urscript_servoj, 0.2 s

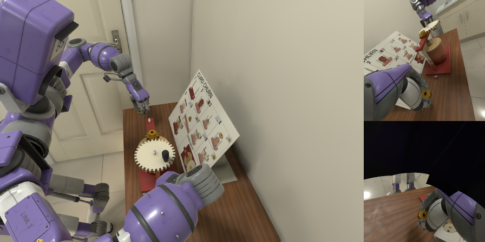R joints 127 61 -88 89 129 -98 -93, 458 -266 130, 1 0 -100, -56 83 -1, 20, tips 15 28 124, 24 62 125, 6 63 125, -10 41 58. L joints 125 83 -87 135 94 -56 -1, 401 196 113, 0 0 -100, -60 80 0, 20, tips 15 -28 124, 23 -63 126, 6 -62 125, -10 -41 58. Torso joints 322. Base. Camera 430 -579 740, 15 72 -68, 98 -21 0
servoj([2.2198, 1.0667, -1.5429, 1.5500, 2.2437, -1.7018, -1.6149]) # right
rq_move(203) # right
set_thumb([0.015, 0.028, 0.124]) # right
set_index([0.024, 0.062, 0.125]) # right
set_middle([0.006, 0.063, 0.125]) # right
set_ring([-0.010, 0.041, 0.058]) # right
servoj([2.1894, 1.4438, -1.5245, 2.3560, 1.6425, -0.9830, -0.0139]) # left
rq_move(203) # left
set_thumb([0.015, -0.028, 0.124]) # left
set_index([0.023, -0.063, 0.126]) # left
set_middle([0.006, -0.062, 0.125]) # left
set_ring([-0.010, -0.041, 0.058]) # left
set_torso([0.322])
set_base([0.000, 0.000, 0.0000])

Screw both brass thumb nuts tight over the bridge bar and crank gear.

servoj([2.3058, 1.0033, -1.5187, 1.5829, 2.3067, -1.8932, -1.6967]) # right
rq_move(242) # right
set_thumb([0.016, 0.048, 0.118]) # right
set_index([0.022, 0.052, 0.122]) # right
set_middle([0.006, 0.052, 0.121]) # right
set_ring([-0.010, 0.041, 0.057]) # right
servoj([2.2812, 1.2861, -1.4702, 2.3669, 1.5242, -1.0965, 0.3917]) # left
rq_move(243) # left
set_thumb([0.017, -0.048, 0.118]) # left
set_index([0.022, -0.051, 0.122]) # left
set_middle([0.006, -0.052, 0.121]) # left
set_ring([-0.010, -0.042, 0.057]) # left
set_torso([0.321])
